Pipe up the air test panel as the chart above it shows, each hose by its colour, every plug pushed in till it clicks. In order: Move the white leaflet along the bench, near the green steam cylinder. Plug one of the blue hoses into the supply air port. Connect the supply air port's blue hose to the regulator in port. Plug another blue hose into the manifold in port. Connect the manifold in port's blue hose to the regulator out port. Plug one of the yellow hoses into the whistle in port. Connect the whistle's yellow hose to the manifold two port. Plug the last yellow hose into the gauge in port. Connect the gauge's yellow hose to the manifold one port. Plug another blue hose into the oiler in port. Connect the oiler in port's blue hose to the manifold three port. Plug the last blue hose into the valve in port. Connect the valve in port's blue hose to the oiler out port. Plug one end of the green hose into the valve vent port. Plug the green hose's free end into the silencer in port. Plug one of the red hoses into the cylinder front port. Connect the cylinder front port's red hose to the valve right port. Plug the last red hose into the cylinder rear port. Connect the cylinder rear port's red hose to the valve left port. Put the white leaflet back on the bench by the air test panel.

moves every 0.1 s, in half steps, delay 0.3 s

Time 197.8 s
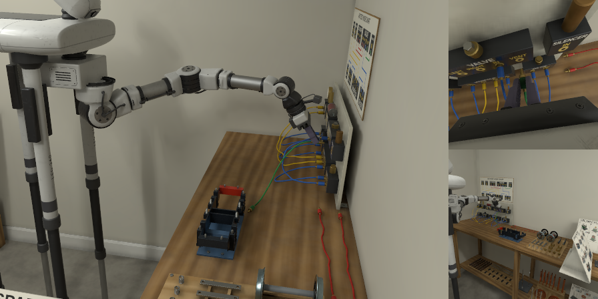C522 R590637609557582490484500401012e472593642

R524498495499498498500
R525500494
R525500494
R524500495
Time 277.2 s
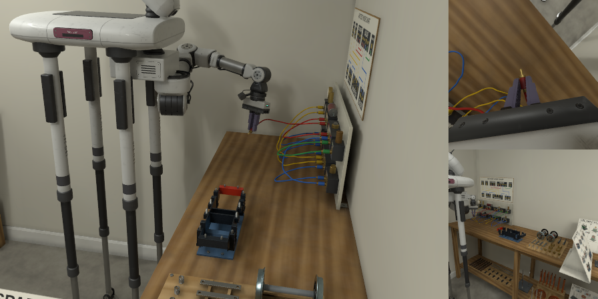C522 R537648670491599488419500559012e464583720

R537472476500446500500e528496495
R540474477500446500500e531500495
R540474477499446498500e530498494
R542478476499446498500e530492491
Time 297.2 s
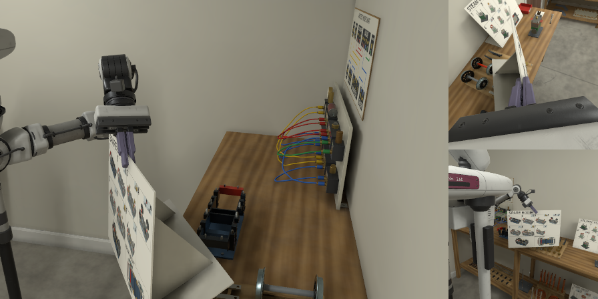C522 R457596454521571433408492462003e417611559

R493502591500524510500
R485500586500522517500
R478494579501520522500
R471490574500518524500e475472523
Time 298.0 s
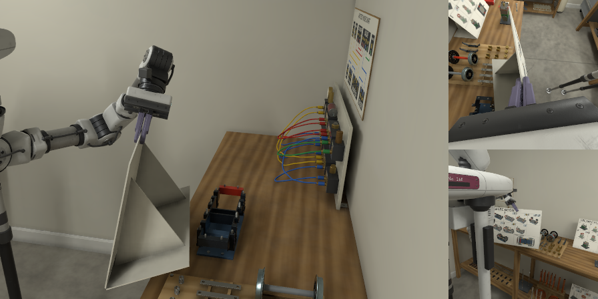C522 R452596491484571431403474496003e406615569

R463482545505512521500e466442514
R473486534503510515500e477454509
R485492518501506509500e488476504
hold
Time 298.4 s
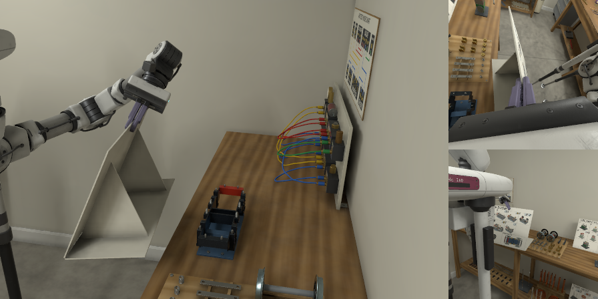C522 R442592504462568437410456507003e397602574

R500500500501500502500
hold
hold
hold
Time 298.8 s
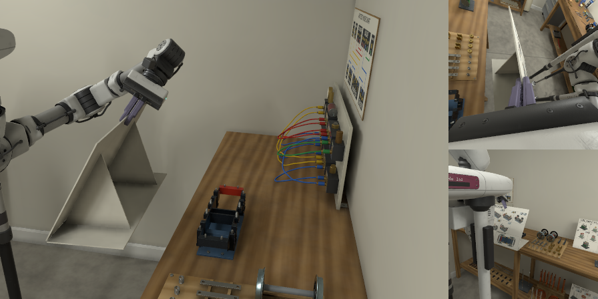C522 R440591507456567439413451509003e396599575

R500500500
R500500500501500502500
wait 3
B501502500
B503506500
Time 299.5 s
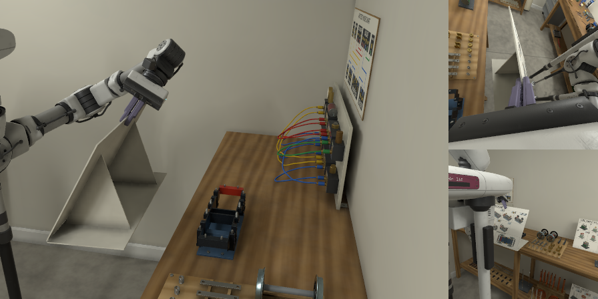C522 R440591507456567440413451509003e396598574

R500500500 B505510500
B507512500
B509515500
B510518500
B511521500
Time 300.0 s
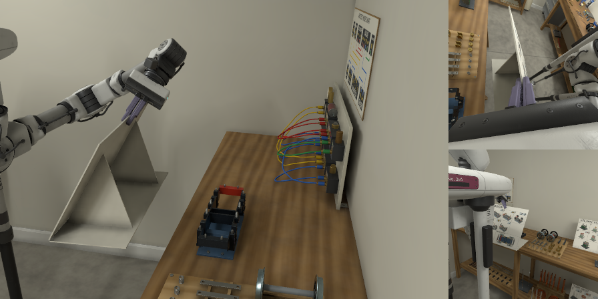C522 R441592509456567440413451509003e398598578

B513523500
B514526500
B516529500
B517531500
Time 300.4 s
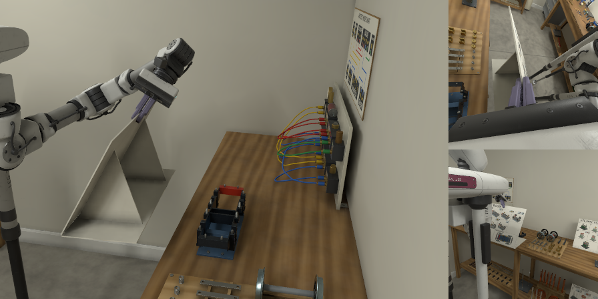C522 R447592517456567440413451509003e404598586

B518533500
B519535500
B520537500
B521539500
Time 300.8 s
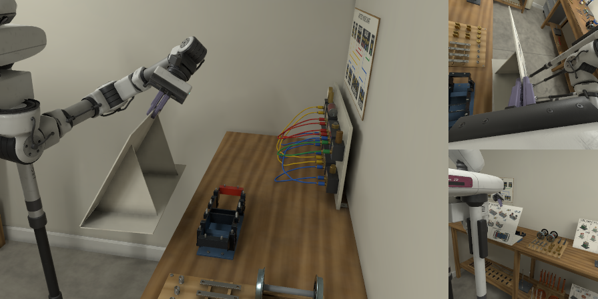C522 R456592528456567440413451509003e414598597

B522541499
B523542499
B524543500
B524544500
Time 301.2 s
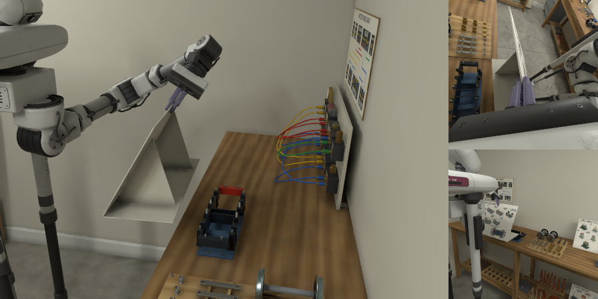C522 R468592542456567440413451509003e425598612

B524544500
B525545500
B525545500
B525546500
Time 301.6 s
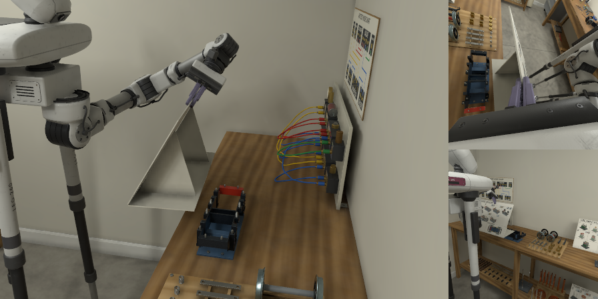C522 R481592559456567440413451509003e439598629

B525546500
B525545500
B525545500
B524544500
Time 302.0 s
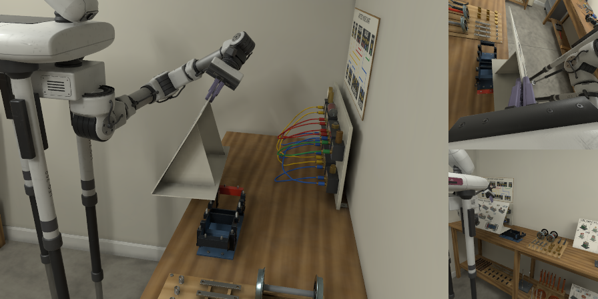C522 R497592579456567440413451509003e453598647

B523543500
B523542500
B523541499
B522539499
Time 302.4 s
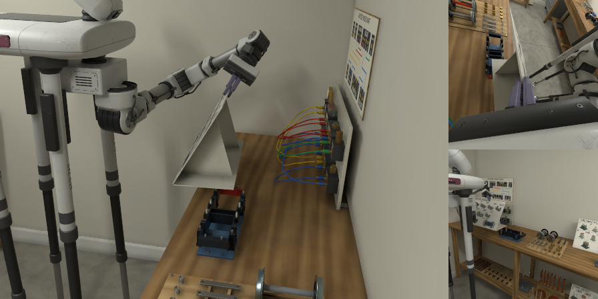C522 R510592596456567440413451509003e466598664

B520537500
B519536500
B518534500
B517531500
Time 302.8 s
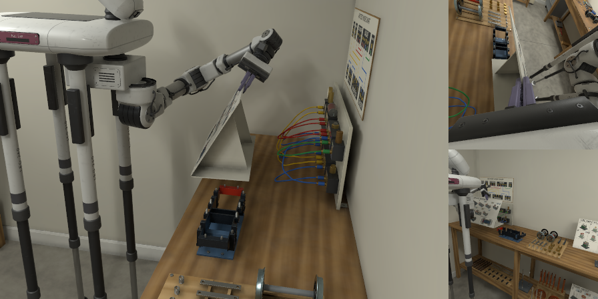C522 R521592610456567440413451509003e479598679

B516529500
B515527500
B513524500
B512521500
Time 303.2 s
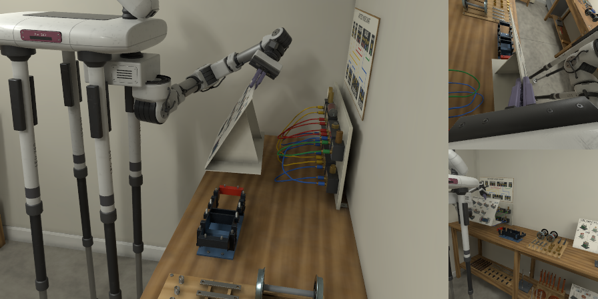C522 R531592622456567440413451509003e488598692

B510518500
B509516500
B507513500
B505510500
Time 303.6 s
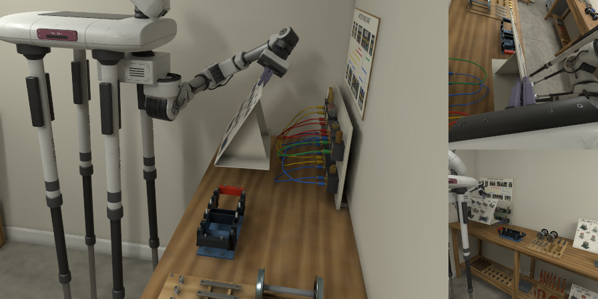C522 R538592631456567440413451509003e495598700

B503506500
B502503500
hold
hold
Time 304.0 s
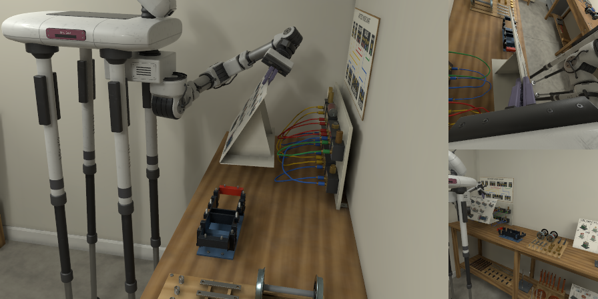C522 R542592636456567440413451509003e498598704

hold
R498512501e489494505
R500532503e478492511
R499554506e476512515
